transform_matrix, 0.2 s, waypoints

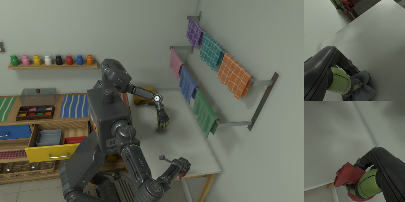R 355 -325 246, 8 4 -100, 84 54 9, 14, tips 14 26 125, 22 54 126, 4 56 126, -13 49 122, -28 50 109. L 435 63 217, -2 -14 -99, 4 99 -15, 4, tips 16 -31 125, 20 -51 126, 5 -51 127, -13 -48 122, -28 -49 109. Base. Camera -252 -944 1383, 40 69 -60, 90 -43 10
right matrix: -0.544 0.836 0.075 0.355 0.839 0.542 0.045 -0.325 -0.003 0.088 -0.996 0.246; gripper: 0.014; thumb: 0.014 0.026 0.125; index: 0.022 0.054 0.126; middle: 0.004 0.056 0.126; ring: -0.013 0.049 0.122; little: -0.028 0.050 0.109
left matrix: -0.999 0.039 -0.018 0.435 0.041 0.989 -0.145 0.063 0.012 -0.145 -0.989 0.217; gripper: 0.004; thumb: 0.016 -0.031 0.125; index: 0.020 -0.051 0.126; middle: 0.005 -0.051 0.127; ring: -0.013 -0.048 0.122; little: -0.028 -0.049 0.109
base: 0.000 0.000 0.000

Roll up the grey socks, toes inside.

right gripper: 0.000; thumb: 0.015 0.030 0.124; index: 0.021 0.052 0.125; middle: 0.004 0.054 0.125; ring: -0.012 0.048 0.121
left matrix: -0.999 0.048 -0.021 0.435 0.051 0.961 -0.272 0.061 0.007 -0.273 -0.962 0.222; gripper: 0.000; thumb: 0.017 -0.058 0.116; index: 0.019 -0.038 0.120; middle: 0.005 -0.040 0.122; ring: -0.013 -0.047 0.122
